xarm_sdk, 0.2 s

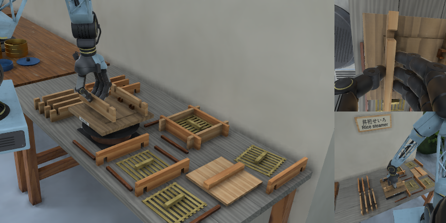R 459 200 194, 10 3 -99, 96 27 10, 9, tips 0 -18 176, 30 14 178, 0 14 178, -30 14 178. Base. Camera 79 -1117 847, 42 78 -46, 89 -44 6
arm.set_servo_cartesian([459.3, 199.6, 194.3, 174.1, -0.2, 105.7])
arm.set_gripper_position(50)
arm.move_thumb(0.0, -18.2, 175.7)
arm.move_index(30.3, 14.1, 178.2)
arm.move_middle(0.0, 13.9, 178.1)
arm.move_ring(-30.3, 13.7, 178.0)
base.move(0.0, 0.0, 0.0)

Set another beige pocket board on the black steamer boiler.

arm.set_servo_cartesian([455.3, 199.2, 192.2, 174.2, -0.3, 105.7])
arm.set_gripper_position(0)
arm.move_thumb(0.0, -4.1, 169.9)
arm.move_index(30.3, 7.1, 175.8)
arm.move_middle(0.0, 7.0, 175.8)
arm.move_ring(-30.3, 6.8, 175.2)
base.move(0.1, 0.0, 0.0)
